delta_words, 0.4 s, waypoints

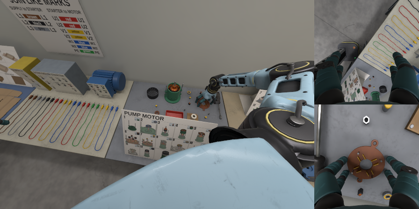R 349 666 446, 0 100 0, -98 0 -19, 85, tips 19 -50 131, 19 52 132, -19 52 132, -19 -52 131. L -495 332 75, 0 100 0, -44 0 90, 112, tips 19 66 131, 19 -66 131, -19 -66 131, -19 66 131. Base. Head -26 57. Camera 686, 0 84 54, 100 0 0

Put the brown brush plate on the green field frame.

R right 0 close 24t500513500i500488501m500491500r500512501 E501500
